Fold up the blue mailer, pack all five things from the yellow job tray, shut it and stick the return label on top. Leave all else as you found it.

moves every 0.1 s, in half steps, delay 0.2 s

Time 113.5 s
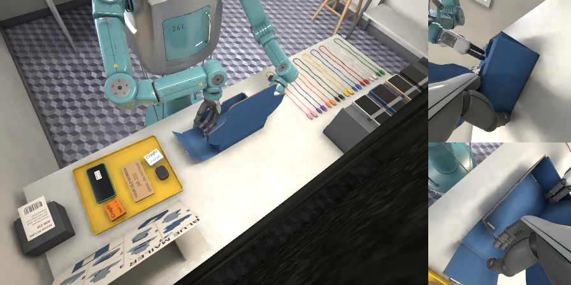C560 R497698382448568449565571528025t515529625i521565626m504571627e440650378 L559717402504588453587520545004t514464624i521445624m505445626e565684502

R509518501
R509516501
R511516500i500509502
R511516500i500512503
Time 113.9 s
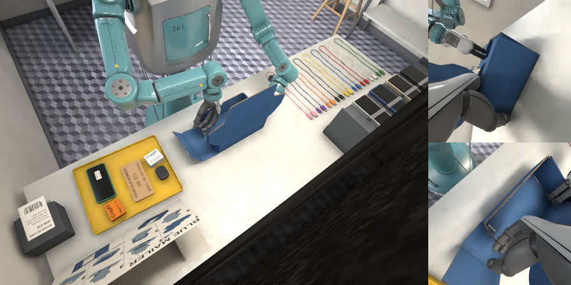C560 R498700382447569450565571528017t515529625i521556623m504565625e441651378 L559717402504588453587520545004t514464624i521445624m505445626e565684502

R509516501i501514503
R506516500i501516503
R504516498i501517503
Ri502519504
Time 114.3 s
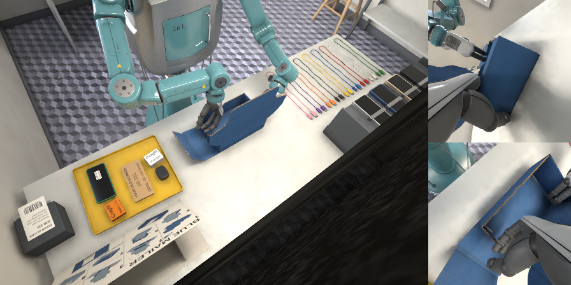C560 R500702382448569450565570528016t515529625i520556623m504565625e443652379 L559717402504588453587520545004t514464624i521445624m505445626e565684502

R498514501i502520504
Ri502522504
Ri503523504
Ri503525504
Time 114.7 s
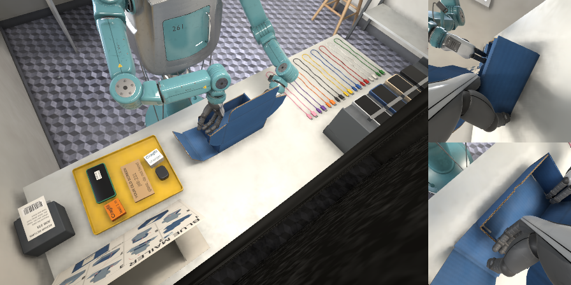C560 R501702382448569450566570528017t515529625i520557623m504565625e443652379 L559717402504588453587520545004t514464624i521445624m505445626e565684502

Ri503526504
Ri503527504
Ri503528504
Ri503529504
Ri503529503
Ri503529503
